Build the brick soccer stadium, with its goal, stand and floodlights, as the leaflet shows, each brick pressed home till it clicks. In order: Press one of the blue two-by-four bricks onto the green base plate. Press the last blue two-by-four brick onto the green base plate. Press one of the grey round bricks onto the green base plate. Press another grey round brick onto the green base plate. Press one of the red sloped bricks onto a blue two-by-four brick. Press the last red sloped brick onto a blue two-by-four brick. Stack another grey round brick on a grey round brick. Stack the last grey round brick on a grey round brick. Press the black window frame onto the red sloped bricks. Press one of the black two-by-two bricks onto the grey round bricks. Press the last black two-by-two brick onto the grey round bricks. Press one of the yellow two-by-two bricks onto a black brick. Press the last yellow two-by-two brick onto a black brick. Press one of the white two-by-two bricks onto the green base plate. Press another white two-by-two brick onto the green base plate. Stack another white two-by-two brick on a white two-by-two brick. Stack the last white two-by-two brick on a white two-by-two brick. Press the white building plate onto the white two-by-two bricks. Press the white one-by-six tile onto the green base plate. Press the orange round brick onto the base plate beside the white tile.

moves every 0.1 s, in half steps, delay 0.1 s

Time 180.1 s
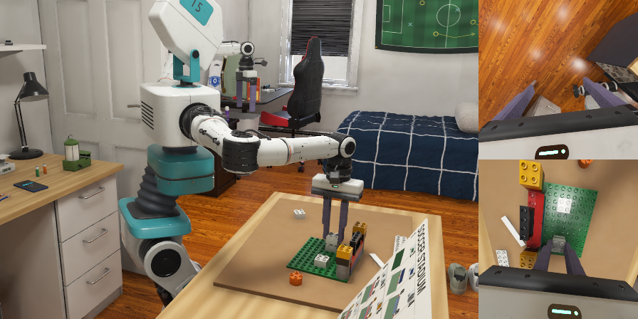C516 R566639538500600500411500546030e501567501 L507587764500600500541500409128e434525749

R500510500
R500514500
R500518500
R500518500
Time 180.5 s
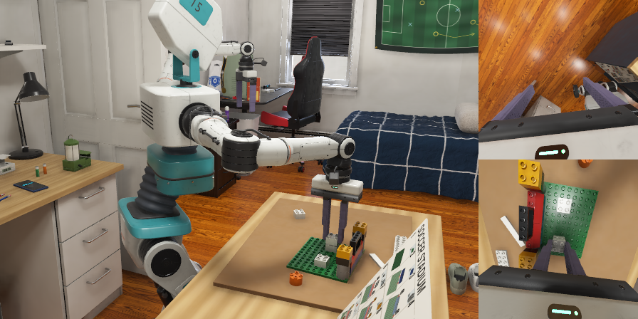C516 R566640538500600500411500546030e501567501 L507587764500600500541500409128e434525749

R500520500
R500522500
hold
R500524500
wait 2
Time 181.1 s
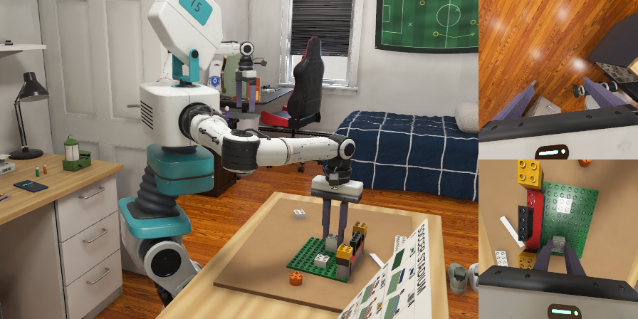C516 R566640538500600500411500546030e501567501 L507588765500600500541500409128e434525749

R500512500
R500502500500498500512
R500500500
R500498500500500500500
hold
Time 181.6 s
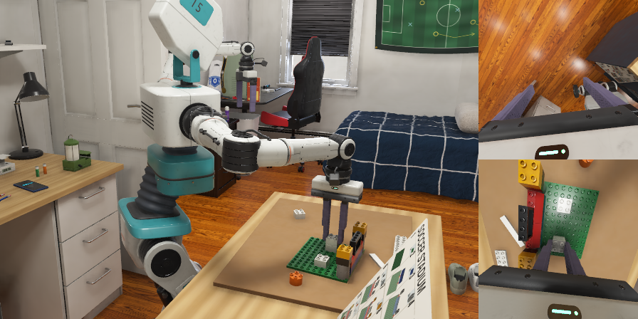C516 R566640538500600500411500546030e501567501 L507587764500600500541500409128e434526749

hold
R500500500
hold
hold
R500486500
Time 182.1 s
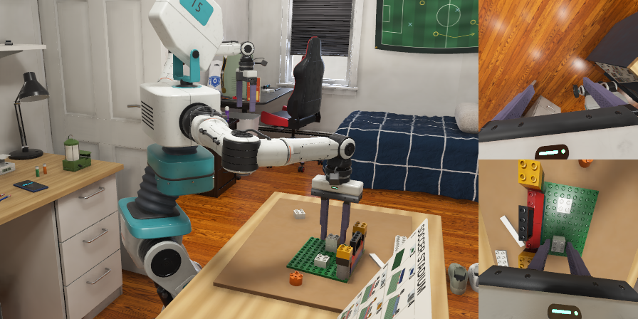C516 R566640538500600500411500546042e501567501 L507587764500600500541500409128e434525749

R499470504500498500506
R494462530500490500500
R485464560500480500514
R477478587500472500500
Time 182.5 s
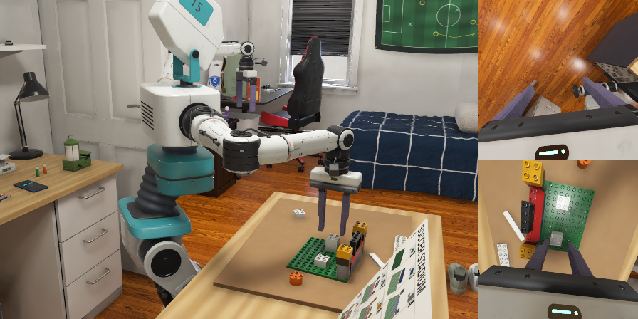C516 R566634540500600500410500543048e502567501 L507587764500600500541500409128e434525749

R473494603500470500500
R471502611499468502500
R472504613501468503500
R472506613502468501500e569500540
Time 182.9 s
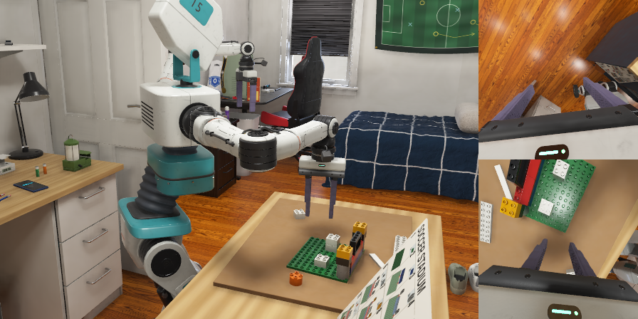C516 R559632565500600499402500519056e511567505 L507587764500600500541500409128e434525749

R471506609502468501500e572496549 Le500496500
R472506601502470501500e568498552
R476506589502474501500e562502552
R482512574502478501500e551502548
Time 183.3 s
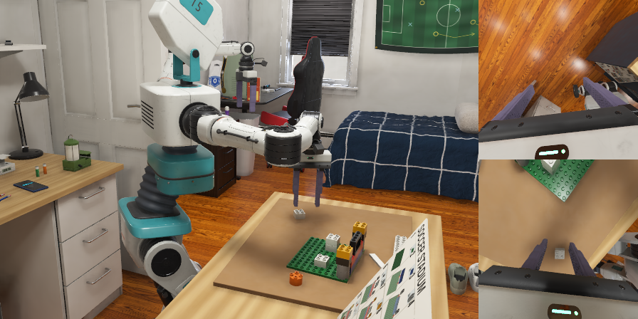C516 R553633587500600500400500496056e527567515 L507588764500600500541500409128e434525749

R486520557502484501500
R491522531502492501500
R497522509
R500516500
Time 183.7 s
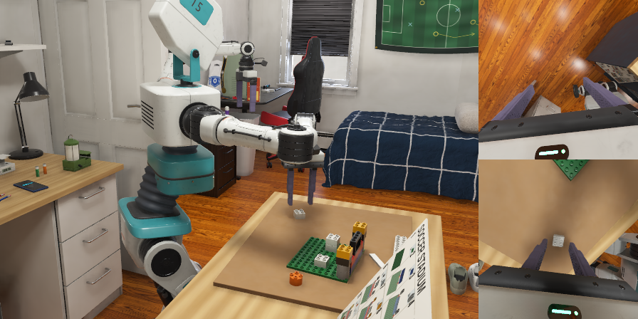C516 R551637597500600500401500486056e535568524 L507587764500600500541500409128e434525749

R500510500500500500500
hold
hold
hold
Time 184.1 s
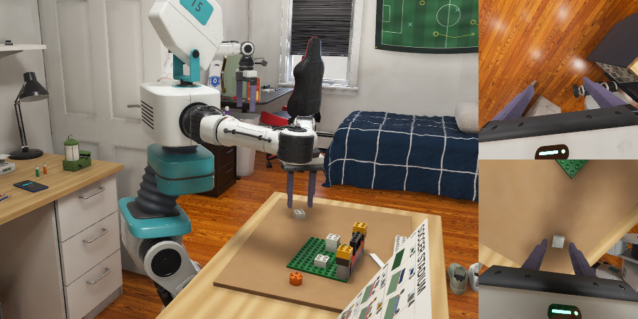C516 R551639597500600500401500486056e535569524 L507587764500600500541500409128e434525749

R500512500
R499524502500500500492
R499528502
R499526502
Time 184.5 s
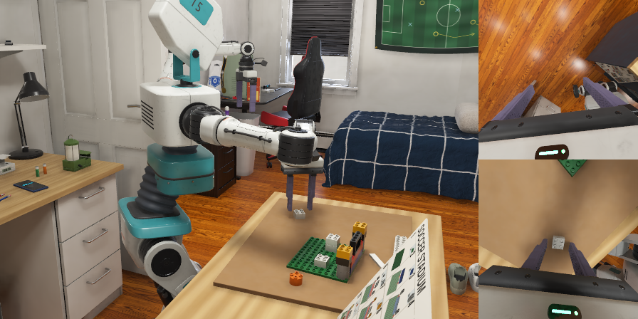C516 R551642598500600500401499486056e535570524 L507587764500600500541500409128e434525749

R500520500
R500514500
R500506500
R500502500
